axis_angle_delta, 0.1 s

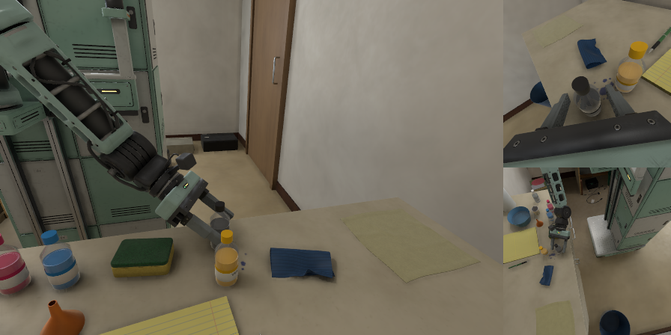R 623 418 848, 35 73 -59, 90 -44 0, 66. Camera 1020 348 1166, -87 27 -42, 28 96 5

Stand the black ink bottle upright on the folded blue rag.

position: 0.0 0.0 0.0; gripper: 3.3
